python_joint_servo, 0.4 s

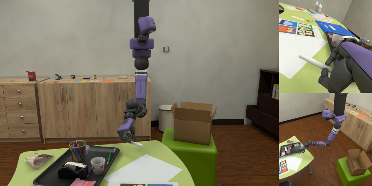R joints 7 20 99 14 -69 20, 626 -89 711, 33 22 -92, 79 -59 15, 0, tips 18 38 104, 19 59 104, 7 33 70, -7 29 64, -17 31 57. Torso joints 42. Base. Camera 1641 -82 1187, -98 4 -20, 4 100 -1
arm.servo_j([0.126, 0.353, 1.729, 0.245, -1.204, 0.345])
arm.gripper.move(0.000)
arm.move_thumb(0.018, 0.038, 0.104)
arm.move_index(0.019, 0.059, 0.104)
arm.move_middle(0.007, 0.033, 0.070)
arm.move_ring(-0.007, 0.029, 0.064)
arm.move_little(-0.017, 0.031, 0.057)
torso.move(0.042)
base.move(0.000, 0.000, 0.000)

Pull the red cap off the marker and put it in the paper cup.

arm.servo_j([0.267, 0.380, 1.702, -0.588, -1.264, 0.848])
arm.move_thumb(0.019, 0.045, 0.100)
arm.move_index(0.020, 0.054, 0.101)
arm.move_middle(0.007, 0.032, 0.070)
arm.move_ring(-0.008, 0.029, 0.063)
arm.move_little(-0.016, 0.031, 0.058)
